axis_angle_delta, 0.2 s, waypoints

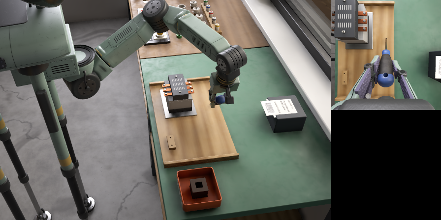R 673 -217 132, 6 33 -94, 99 -16 1, 31. Base. Camera 219 -1094 1012, 20 69 -69, 96 -30 -1

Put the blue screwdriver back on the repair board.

position: -0.6 -3.4 -3.1; rotation: -0.99 0.17 0.00 8.5; gripper: 2.2
